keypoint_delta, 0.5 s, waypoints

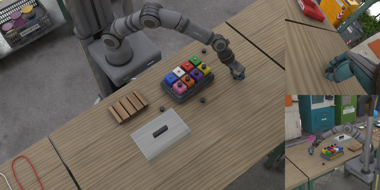R 315 1254 834, 0 100 0, 82 0 -57, 14, tips 13 26 104, 21 51 106, 5 54 105. Base. Camera 1285, -9 85 51, 99 10 0

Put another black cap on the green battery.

R435400524511500491488500507t502512497i499493498m500495498 B500500500
